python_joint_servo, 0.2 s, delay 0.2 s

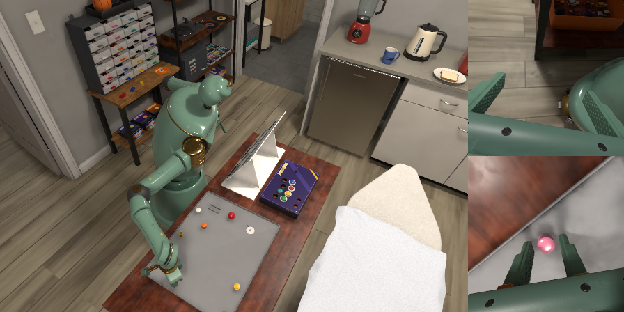R joints 113 129 -90 81 -125 109 -123, 158 -738 748, -1 -1 -100, -63 78 0, 36. L joints -63 28 31 129 109 -39 -79, 209 352 558, 49 -42 -77, -65 -76 0, 110. Torso joints 81. Base. Camera 403 -1207 1930, -4 71 -71, 100 8 3
right.servo_j([1.977, 2.260, -1.563, 1.411, -2.181, 1.906, -2.146])
right.gripper.move(0.036)
left.servo_j([-1.099, 0.491, 0.544, 2.247, 1.907, -0.674, -1.371])
left.gripper.move(0.110)
torso.move(0.081)
base.move(0.000, 0.000, 0.000)

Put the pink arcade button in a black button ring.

right.servo_j([1.978, 2.259, -1.565, 1.410, -2.181, 1.904, -2.145])
right.gripper.move(0.000)
